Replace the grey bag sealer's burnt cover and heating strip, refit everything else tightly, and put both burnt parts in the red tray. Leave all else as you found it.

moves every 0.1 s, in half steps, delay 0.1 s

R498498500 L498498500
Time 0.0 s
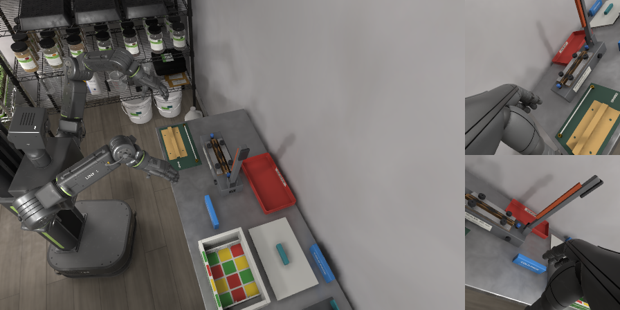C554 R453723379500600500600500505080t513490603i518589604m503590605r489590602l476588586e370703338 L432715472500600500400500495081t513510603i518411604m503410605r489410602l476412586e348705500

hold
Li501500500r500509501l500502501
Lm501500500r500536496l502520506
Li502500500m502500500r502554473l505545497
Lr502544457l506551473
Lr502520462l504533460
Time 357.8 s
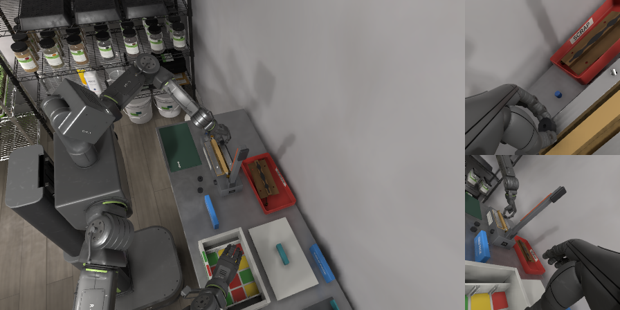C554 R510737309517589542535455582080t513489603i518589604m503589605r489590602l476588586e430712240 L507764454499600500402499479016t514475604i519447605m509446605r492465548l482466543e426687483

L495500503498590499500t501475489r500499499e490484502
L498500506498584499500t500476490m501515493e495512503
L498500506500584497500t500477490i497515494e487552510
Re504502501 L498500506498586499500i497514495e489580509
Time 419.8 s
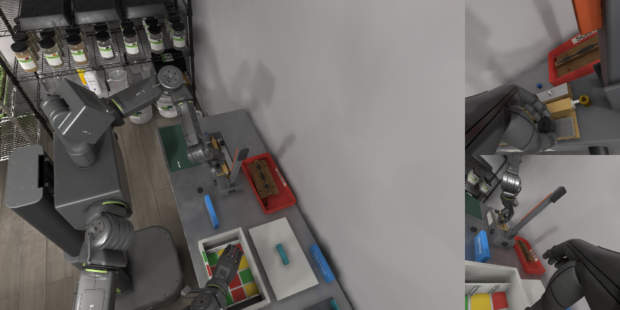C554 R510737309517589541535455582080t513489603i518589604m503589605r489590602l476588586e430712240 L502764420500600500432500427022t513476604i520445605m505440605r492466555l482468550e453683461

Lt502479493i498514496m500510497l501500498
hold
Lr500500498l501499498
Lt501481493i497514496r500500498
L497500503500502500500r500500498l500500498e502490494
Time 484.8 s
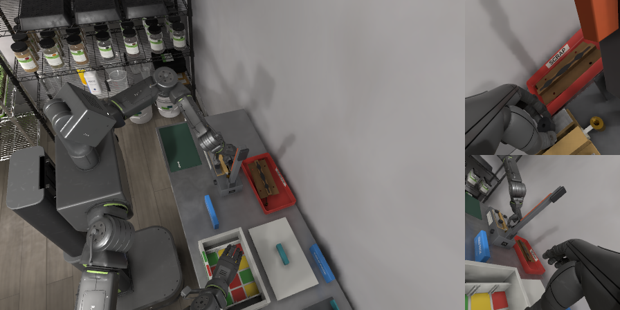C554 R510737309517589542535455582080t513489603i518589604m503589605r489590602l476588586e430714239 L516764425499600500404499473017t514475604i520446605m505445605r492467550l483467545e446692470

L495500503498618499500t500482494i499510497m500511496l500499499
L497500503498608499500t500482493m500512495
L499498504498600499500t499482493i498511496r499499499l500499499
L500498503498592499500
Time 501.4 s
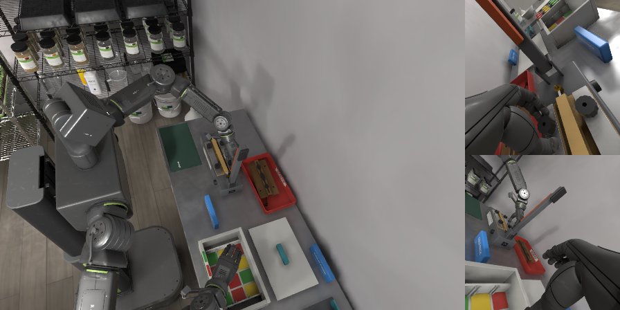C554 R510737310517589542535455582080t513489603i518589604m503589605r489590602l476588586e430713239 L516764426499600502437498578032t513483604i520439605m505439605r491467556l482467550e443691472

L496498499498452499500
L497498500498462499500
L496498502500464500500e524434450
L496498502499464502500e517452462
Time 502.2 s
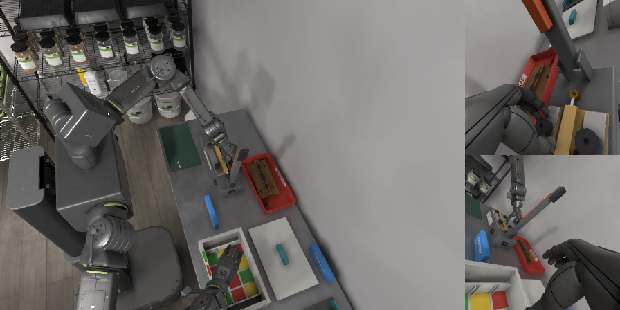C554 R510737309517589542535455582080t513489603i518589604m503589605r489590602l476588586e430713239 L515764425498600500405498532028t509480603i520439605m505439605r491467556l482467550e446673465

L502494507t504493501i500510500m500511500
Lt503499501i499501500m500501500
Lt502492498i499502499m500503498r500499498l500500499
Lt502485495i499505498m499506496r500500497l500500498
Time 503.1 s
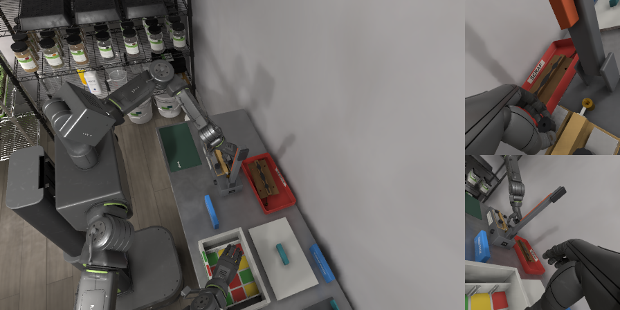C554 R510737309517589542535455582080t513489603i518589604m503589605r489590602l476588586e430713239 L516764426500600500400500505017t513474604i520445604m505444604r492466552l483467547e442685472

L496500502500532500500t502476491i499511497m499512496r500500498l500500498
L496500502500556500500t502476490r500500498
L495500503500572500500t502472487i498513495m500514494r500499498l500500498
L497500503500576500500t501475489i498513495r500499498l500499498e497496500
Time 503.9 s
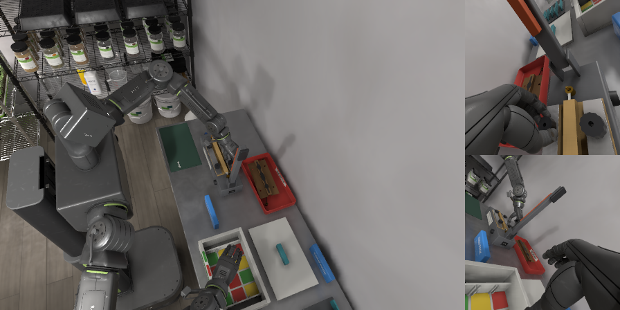C554 R510737309517589542535455582080t513489603i518589604m503589605r489590602l476588586e430713239 L516764426499600501422499563015t517473604i520445605m505446605r492465548l482466543e441686473

L500500503498618499500t497469483i498518493
L502500501500638500500t496468482i498519492m500516492r500499499e558572444
L500500500497648500500
L498498499497622500500t493469483i497520492e578522414
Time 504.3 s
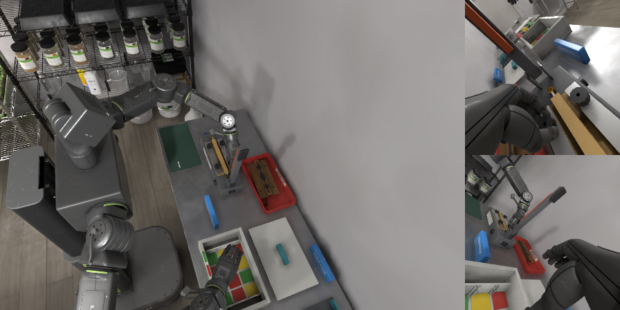C554 R510737309517589541535455582080t513489603i518589604m503589605r489590602l476588586e430713239 L517764426500600501478499598014t520472603i520444605m505446605r492464547l482465543e444701471

L496498499497576500500
hold
Lt488469483i499521492m500513493
hold
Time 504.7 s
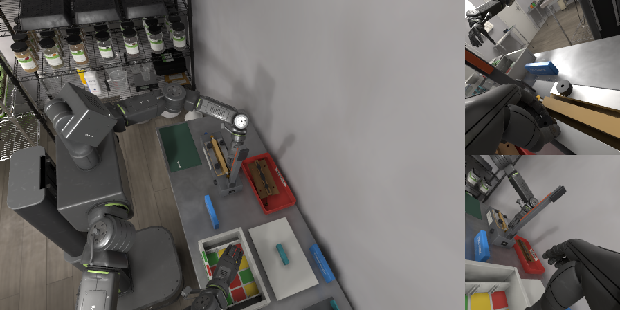C554 R511737309517589542535455582080t513489603i518589604m503589605r489590602l476588586e430713239 L517764426500600499520501598013t523472603i518444605m505448604r492464547l482465543e454704461

Lt487469483
hold
Lt493479491i499513496m500508496
Lt498496499i500502499m500502499
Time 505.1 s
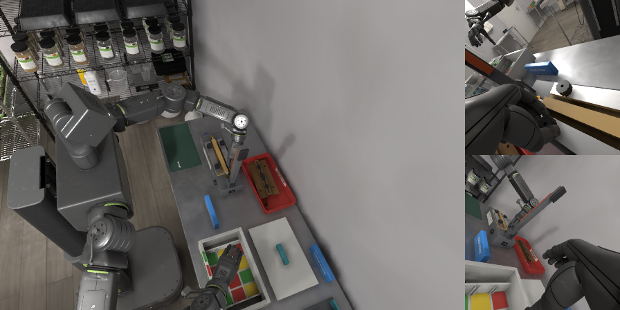C554 R510737309517589542535455582080t513489603i518589604m503589605r489590602l476588586e430713239 L517764426500600499521501598013t522472603i519444605m505448604r492464547l482465543e454704461

L492498501t500501500i500499500m500499500
Lt500501500i500499500m500498500
L492498501503500500500t499501500i500498500m500498500
Lt499502500i500497500m500497500
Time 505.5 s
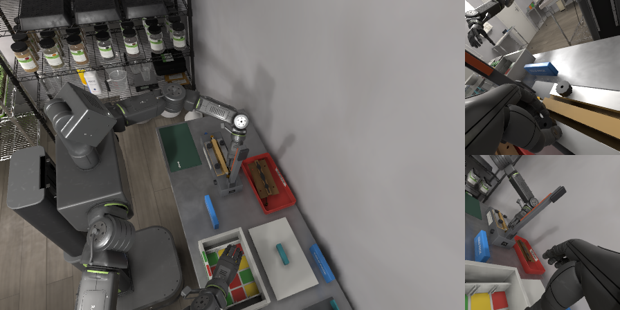C554 R510737309517589542535455582080t513489603i518589604m503589605r489590602l476588586e430713239 L517764426500600499521501598018t523474603i519442605m504446605r492464547l482465543e454704461

Lt496507500i500495500m501494500r500500501l500501502
L496500502500500500500t493508501i500497500m501493500r500501503
L499500502t493506501i501499500r500503504l501502504
Lt494503500i501501500m500498500r500501505l500501503
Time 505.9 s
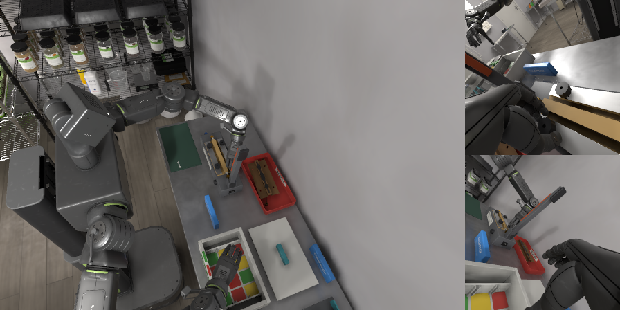C554 R510737309517589542535455582080t513489603i518589604m503589605r489590602l476588586e430713239 L516764426500600500521500598030t518481604i519438605m505439605r492465549l481466545e453703461

Lt496501500l500500503
Lm500501500r500500503l500500502
hold
Lr500500502l500500501
Ll501501502
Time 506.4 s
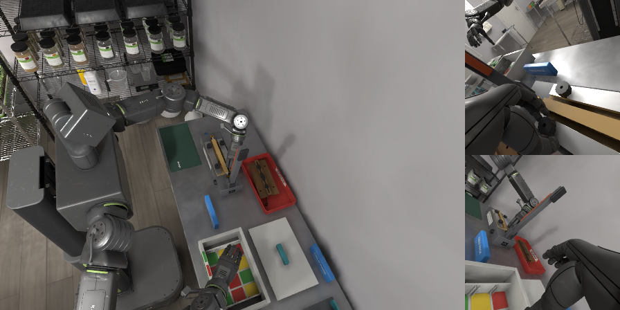C554 R510737309517589542535455582080t513489603i518589604m503589605r489590602l476588586e430713239 L517764426500600500521500598031t513483604i520439605m505439605r492466554l482467549e454704461

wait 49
L494476500500484500500
L490456499500464500500
L475450495501432498500e438452570
L458462488500406500500e415446585
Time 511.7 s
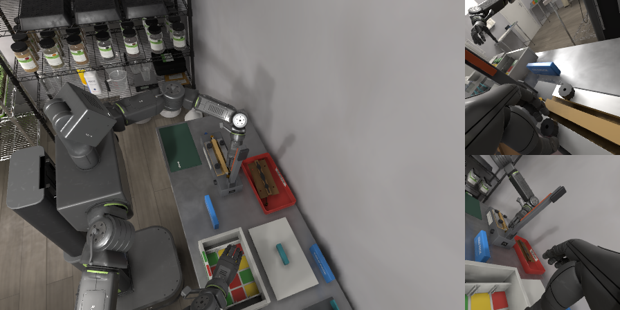C554 R510737309517589542535455582080t513489603i518589604m503589605r489590602l476588586e430713239 L516761426500600500514500599031t513483604i520439605m505439605r492466555l483468550e452702463

L442482482498388499500e406434580
L434494478498384499500e413428563
L442506479497392497500e440418533
L450512481496406499500e468426510
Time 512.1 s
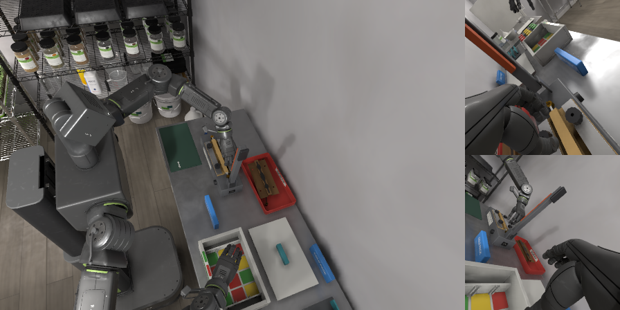C554 R510737310517589542535455582080t513489603i518589604m503589605r489590602l476588586e430713239 L509757424500600503457498590031t513483604i520439605m505439605r492466555l483468550e438691476

L462520483494420500500e483460504
L473528488496440499500e488504508
L487534494496460499500t500498500i500502500m500502500e496532507
L496528499498478499500t500492500i500507500m500508500
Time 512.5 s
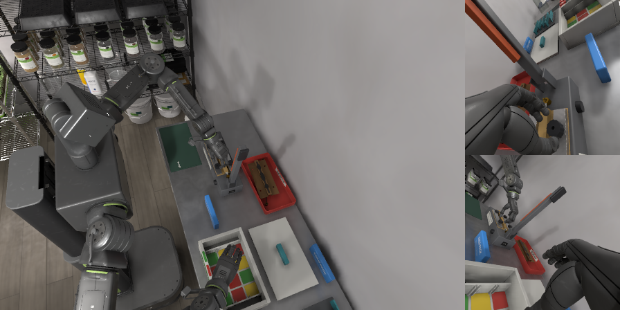C554 R510737309517589542535455582080t513489603i518589604m503589605r489590602l476588586e430713239 L502760421499600501419499559031t513483604i520439605m505439605r492466555l483468550e433683478

Lt500496500i500504500m500503500
Lt500494499m500502499l500500499
Lt501488497i499504499m500504498r500500498l500500498
Lt501486496i499505499m500506498
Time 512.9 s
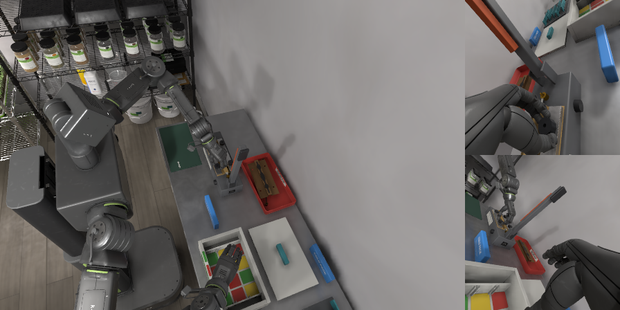C554 R510737310517589541535455582080t513489603i518589604m503589605r489590602l476588586e430713239 L502764421500600500414500551022t513477604i520443605m505443605r492466555l482468550e433687479

Lt501486496i499506498m500506498r500500498l501500498
Lt501486496i499506498m500507498r500500498l501500498
Li499507498r500500498
Lt501485495r500500498l500500498
L497498500500502500500t502482494i499508498m500508497r500500498l500500498
L496500502500524500500t503473488i499512496m499512495r500500498
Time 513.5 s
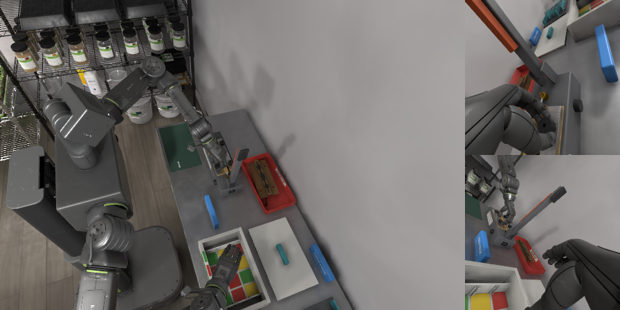C554 R510737309517589541535455582080t513489603i518589604m503589605r489590602l476588586e430713239 L502764421500600500414500551018t513475604i520445604m505445604r492466551l483467546e433687479

L497500503500552500500t504471487i498514495m499514494r499500498l500499498e505498497
L500500503500572500500t504471487i498515495r499500498
L500500503500588500500t505467483i497518493m500517492r500499498
L500500503500610500500l500499499
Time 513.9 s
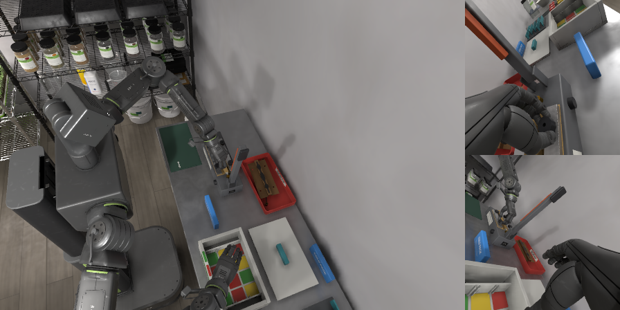C554 R510737309517589542535455582080t513489603i518589604m503589605r489590602l476588586e430713239 L502764421499600501431499573016t513474604i520445605m504446604r492466549l482467544e433686478

L500500503498630499500t504466482i498519493m500517492r500499499
L500500500497646500500t503466482e568562450
L500498500497636500500
L498498499497594500500
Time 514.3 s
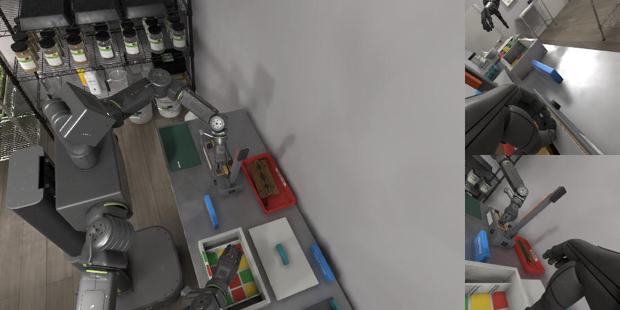C554 R510737309517589541535455582080t513489603i518589604m503589605r489590602l476588586e430713239 L502764421500600501498499600016t515473604i520445605m505446604r492465548l482466543e438699476

L497498500497548500500
L497498500500516500500
hold
hold
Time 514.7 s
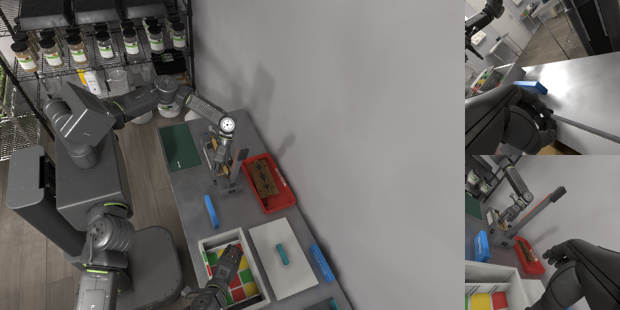C554 R510737309517589542535455582080t513489603i518589604m503589605r489590602l476588586e430713239 L502764421500600499528501596016t515474604i520445605m505446604r492465548l482466543e445702470

Lt501466482r500499499l500499499
Lt500472487i497516495m500514494
L494498500t500489496i499506498m500505498l500500501
Lt500501500i500499500m500499500r500501501l500501501
L494500500t500501500
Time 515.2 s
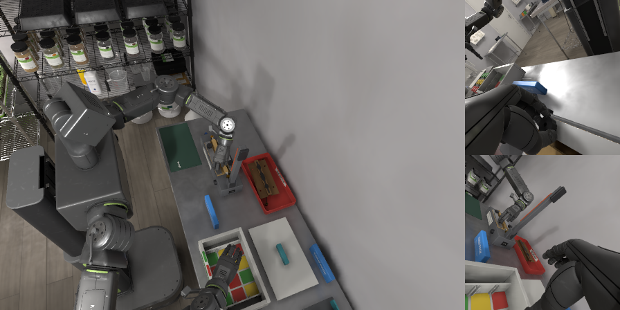C554 R510737309517589542535455582080t513489603i518589604m503589605r489590602l476588586e430713239 L502764421500600500528500596017t515475604i520444605m505446605r492464547l482465543e446702470

L496500502500498500500t500501500i500498500m500498500
Lt500501500i500498500m500498500
Lt500505500i500495500m500494500
Lt499506500m500493500r500500502l501501502
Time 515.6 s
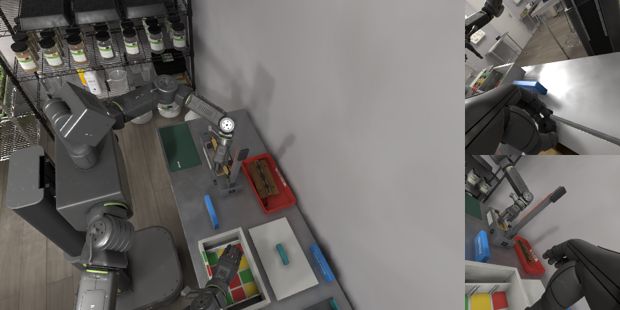C554 R510737309517589542535455582080t513489603i518589604m503589605r489590602l476588586e430713239 L502764421500600500527500596022t515477604i520442605m504444605r492465548l482466544e445702470

Lt498505500i500498500m501496500r500501505l501501505
Lt498502500r500500504
Lr500500502
Lr500500502
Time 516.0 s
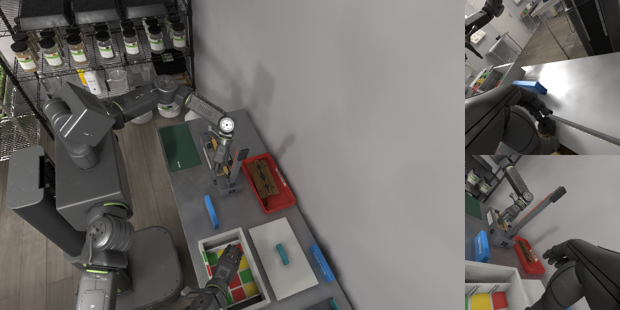C554 R510737309517589542535455582080t513489603i518589604m503589605r489590602l476588586e430713239 L502764421500600500527500596031t513483604i520439605m505438605r492466552l482467548e445702470

L497498500l500500502
hold
Lr500500502
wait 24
L497500500500456500500e476490522
L497500500501414498500
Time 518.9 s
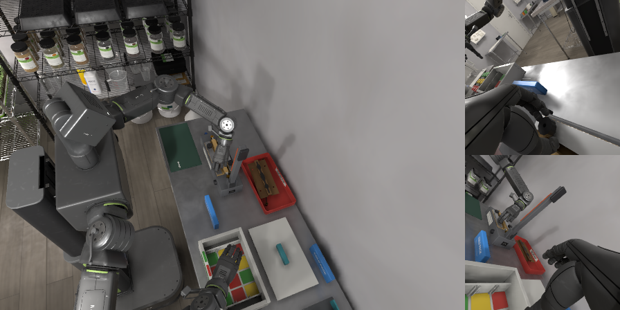C554 R510737309517589542535455582080t513489603i518589604m503589605r489590602l476588586e430713239 L502764421500600500527500596031t513483604i520439605m505438605r492466555l482467550e445702470

L496500502501378498500
Re501498498 L493498502498370499500e437450546
L494496500497380497500
L496496499497394497500
